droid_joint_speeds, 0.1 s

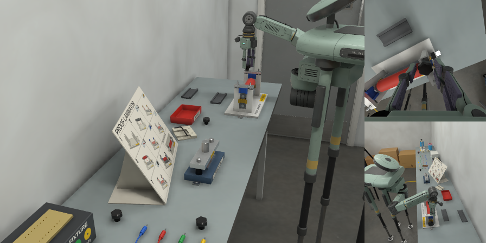R joints 78 110 -66 95 113 -110 -148, 642 -204 188, 0 0 -100, -10 -99 0, 41. Torso joints 561. Base. Camera -362 1529 735, 59 -69 -41, -77 -64 -3

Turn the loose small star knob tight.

[0.17, 0.22, -0.17, 0.09, 0.19, 0.25, 1.25, 0.80, 0.016, 0.000, 0.000, 0.00]
